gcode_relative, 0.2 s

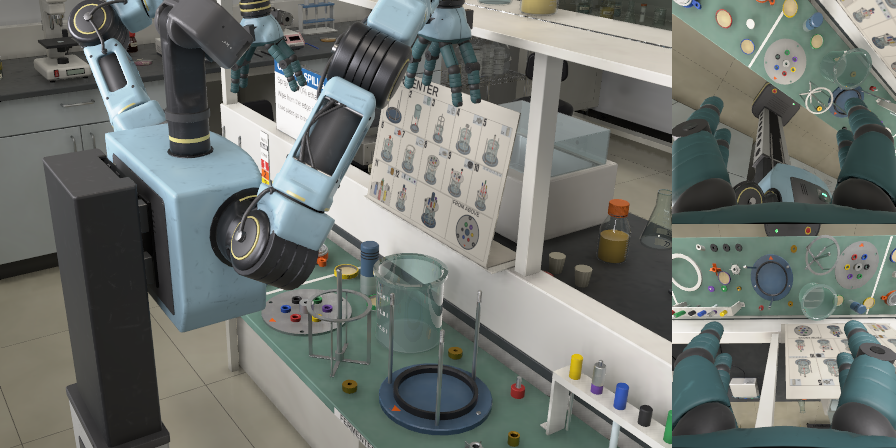R 469 -68 576, 0 0 -100, 0 100 0, 112, tips 19 -66 131, 19 66 131, -19 66 131, -19 -66 131. L 342 324 515, 10 -7 -99, 60 -79 12, 112, tips 19 66 131, 19 -66 131, -19 -66 131, -19 66 131. Base. Camera -363 -1133 925, 47 79 -41, 86 -51 0

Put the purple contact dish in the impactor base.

T1 G91 G1 X0.3 Y0.1 Z-0.2
T2 G91 G1 X-7.4 Y40.6 Z-19.1 A-5.8 B1.4 C18.4 S111.7
